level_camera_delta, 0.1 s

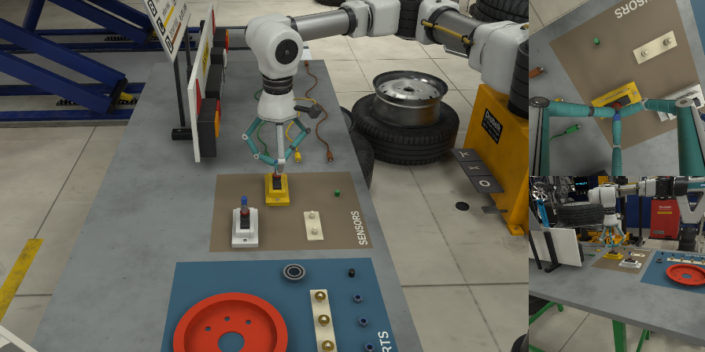R 23 603 891, 0 100 0, -82 0 -58, 7, tips 0 -10 167, 8 5 166, -9 5 167. Base. Camera 652, -1 56 83, 100 1 0

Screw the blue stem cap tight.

R500500500500498500493t500502499i498498499m501498499 B500500500
